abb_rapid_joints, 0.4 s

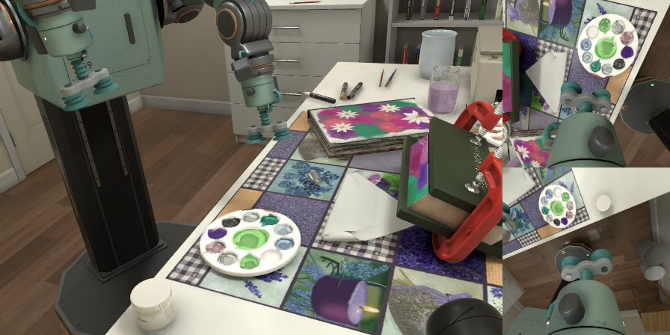R joints 141 26 49 94 64 -43 138, 549 -210 1038, 6 12 -99, 29 -95 -9, 40. L joints 124 4 51 90 49 -19 112, 604 38 901, 28 -6 -96, -88 -43 -23, 40. Torso joints 568. Camera 1076 -395 1206, -67 56 -48, 67 74 -8
T_ROB_R: MoveAbsJ [141.2,26.4,49.0,94.2,63.6,-43.3,137.6], vmax, fine, tool0;
T_ROB_R: g_MoveTo 40.0;
T_ROB_L: MoveAbsJ [124.4,4.2,51.0,89.5,48.9,-18.7,111.7], vmax, fine, tool0;
T_ROB_L: g_MoveTo 40.0;
Set_torso [567.9];

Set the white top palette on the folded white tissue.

T_ROB_L: MoveAbsJ [121.3,-4.2,47.9,84.3,44.8,-16.4,99.7], vmax, fine, tool0;
